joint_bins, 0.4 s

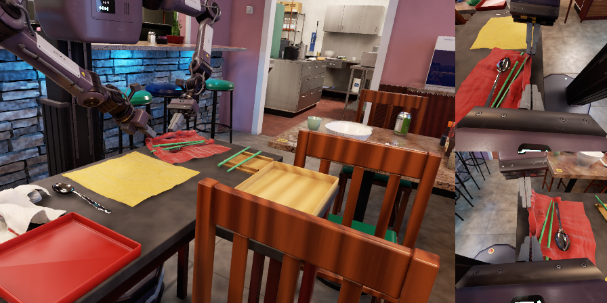R joints 60 41 -128 119 6 -17 -146, 240 46 51, 9 76 -64, 99 1 14, 2. L joints 55 82 -120 121 -8 12 -166, 234 162 49, 9 -75 -66, -99 0 -13, 1. Torso joints 809. Base. Camera 987 -743 379, -47 82 -33, 85 52 8

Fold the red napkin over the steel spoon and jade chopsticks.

130 114 136 115 98 130 165 8 145 115 114 130 109 98 153 7 128 128 128 128
